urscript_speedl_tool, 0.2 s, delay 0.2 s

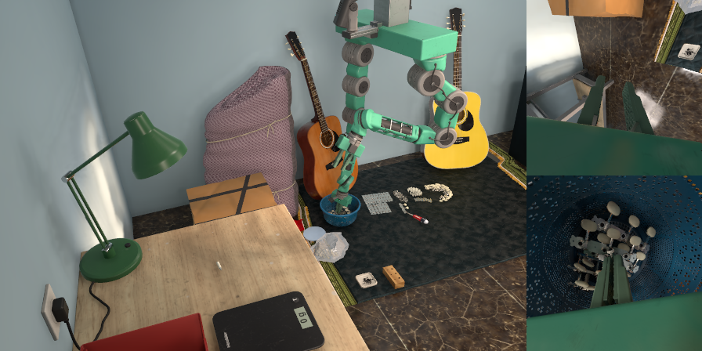R 292 1660 2263, -17 98 6, -74 -17 65, 3. L 229 1063 1773, -52 82 -25, 84 54 1, 30. Base. Camera 1721, -5 52 86, 100 9 0

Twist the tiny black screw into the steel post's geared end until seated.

speedl(in_tool([0.000, 0.000, 0.000, 0.00, 0.00, 0.00]), a=5) # right
rq_move(254) # right
speedl(in_tool([0.000, 0.000, 0.000, 0.00, 0.00, 0.00]), a=5) # left
rq_move(181) # left
set_base([0.000, 0.000, 0.00])
